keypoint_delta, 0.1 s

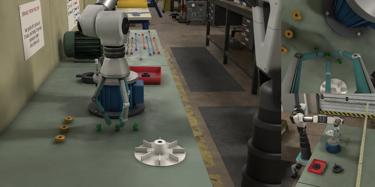R -75 435 1007, 0 100 0, 100 0 2, 33, tips 0 -23 198, 20 12 198, -20 11 199. Base. Camera 466, 0 32 95, 100 1 0

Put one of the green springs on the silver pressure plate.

R500513500511499500489499500t500506499i493496499m508496499 B500500500
